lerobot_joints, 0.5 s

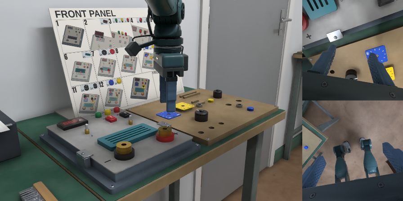R joints 113 26 -91 99 -68 95 -105, 412 -63 270, 0 0 -100, 0 -100 0, 110. L joints 41 100 -59 120 88 -71 -67, 302 449 59, 0 0 -100, 100 2 0, 62. Torso joints 366. Base. Camera -338 581 269, 94 -14 -30, -15 -99 -1
{"right_j1.pos": 113.3, "right_j2.pos": 25.6, "right_j3.pos": -91.1, "right_j4.pos": 99.4, "right_j5.pos": -67.8, "right_j6.pos": 95.3, "right_j7.pos": -105.4, "right_grip.pos": 100, "left_j1.pos": 41.3, "left_j2.pos": 100.3, "left_j3.pos": -59.2, "left_j4.pos": 119.8, "left_j5.pos": 88.3, "left_j6.pos": -71.1, "left_j7.pos": -66.8, "left_grip.pos": 57, "t1.pos": 366.2, "forward.pos": 0.0, "left.pos": 0.0, "turn_left.pos": 0.0}

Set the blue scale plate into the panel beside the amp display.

{"right_j1.pos": 113.2, "right_j2.pos": 25.6, "right_j3.pos": -91.1, "right_j4.pos": 99.4, "right_j5.pos": -67.8, "right_j6.pos": 95.3, "right_j7.pos": -105.4, "right_grip.pos": 100, "left_j1.pos": 41.8, "left_j2.pos": 89.6, "left_j3.pos": -55.9, "left_j4.pos": 113.0, "left_j5.pos": 84.3, "left_j6.pos": -77.3, "left_j7.pos": -44.2, "left_grip.pos": 57, "t1.pos": 366.2, "forward.pos": -0.1, "left.pos": -0.1, "turn_left.pos": 0.0}
